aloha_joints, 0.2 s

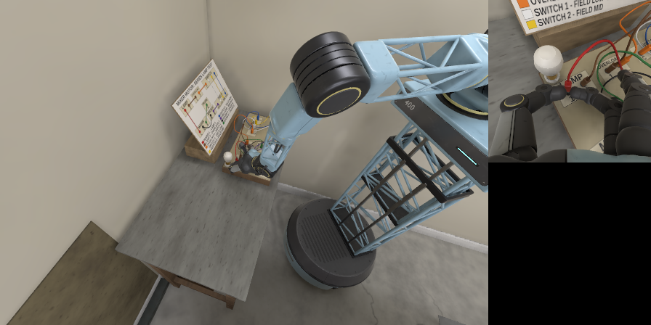R joints -3 83 -17 104 -128 33 -75, 626 -307 877, 25 -67 -70, -90 -43 8, 4, tips 0 -18 158, 30 95 176, 0 10 160, -30 94 176. Torso joints 851. Base. Camera 820 333 1732, -20 -58 -79, -96 26 6
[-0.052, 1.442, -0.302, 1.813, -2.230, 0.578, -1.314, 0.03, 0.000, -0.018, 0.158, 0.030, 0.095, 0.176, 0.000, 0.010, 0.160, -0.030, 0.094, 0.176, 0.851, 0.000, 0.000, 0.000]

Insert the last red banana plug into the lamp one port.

[0.075, 1.350, -0.265, 1.803, -2.353, 0.330, -1.362, 0.00, 0.000, -0.011, 0.154, 0.030, 0.094, 0.177, 0.000, -0.001, 0.154, -0.030, 0.095, 0.176, 0.850, 0.000, 0.000, 0.000]
